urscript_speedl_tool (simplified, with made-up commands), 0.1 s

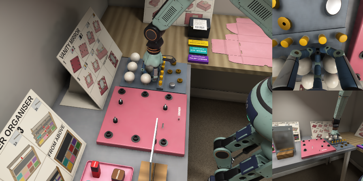R 80 819 968, 0 100 1, -72 0 -70, 14, tips 0 -14 147, 13 7 147, -13 8 147. Base. Camera 841, 0 68 73, 100 -1 0

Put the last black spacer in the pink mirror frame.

speedl(in_tool([0.000, 0.000, -0.035, 0.00, 0.00, 0.00]), a=5)
rq_move(255)
set_thumb([0.000, 0.009, -0.008])
set_index([-0.012, -0.007, -0.006])
set_middle([0.011, -0.005, -0.008])
set_base([0.000, 0.000, 0.00])
